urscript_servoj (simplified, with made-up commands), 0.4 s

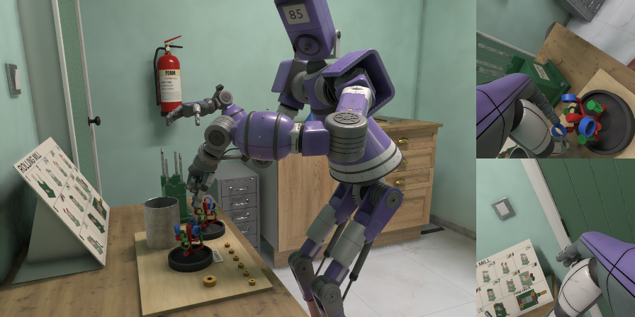R joints 47 5 25 130 40 -87 41, 528 -214 1079, 47 74 -49, 88 -45 16, 96, tips 15 -12 123, 21 106 124, 4 106 125, -13 107 122. L joints 84 53 -60 92 87 -62 -69, 565 214 902, 38 13 -91, 0 99 14, 11, tips 16 -28 125, 15 -64 126, 7 -45 63, -11 -43 56. Torso joints 427. Base. Camera 707 1115 1224, -28 -94 -22, -96 29 -3
right: servoj([0.8146, 0.0948, 0.4283, 2.2667, 0.7032, -1.5261, 0.7203])
right: rq_move(0)
right: set_thumb([0.015, -0.012, 0.123])
right: set_index([0.021, 0.106, 0.124])
right: set_middle([0.004, 0.106, 0.125])
right: set_ring([-0.013, 0.107, 0.122])
left: servoj([1.4709, 0.9274, -1.0530, 1.6112, 1.5211, -1.0770, -1.2037])
left: rq_move(224)
left: set_thumb([0.016, -0.028, 0.125])
left: set_index([0.015, -0.064, 0.126])
left: set_middle([0.007, -0.045, 0.063])
left: set_ring([-0.011, -0.043, 0.056])
set_torso([0.427])
set_base([0.000, 0.000, 0.0000])

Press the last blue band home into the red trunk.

left: servoj([1.5889, 0.8054, -1.0620, 1.4085, 1.6295, -1.3188, -1.1636])
left: rq_move(216)
left: set_thumb([0.015, -0.026, 0.125])
left: set_index([0.015, -0.067, 0.126])
left: set_middle([0.007, -0.044, 0.069])
left: set_ring([-0.011, -0.042, 0.061])
